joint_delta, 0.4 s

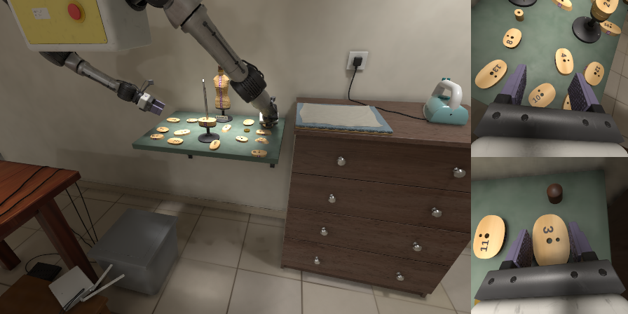R joints 19 35 -32 46 124 -14 97, 562 -468 843, 80 14 -59, 17 -99 0, 56. L joints 51 42 -109 102 -32 -8 -97, 388 73 945, 29 -78 -56, -94 -35 0, 67. Torso joints 572. Base. Camera -641 -605 1340, 83 23 -51, 25 -97 -3

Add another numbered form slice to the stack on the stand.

R504641351696474538655495
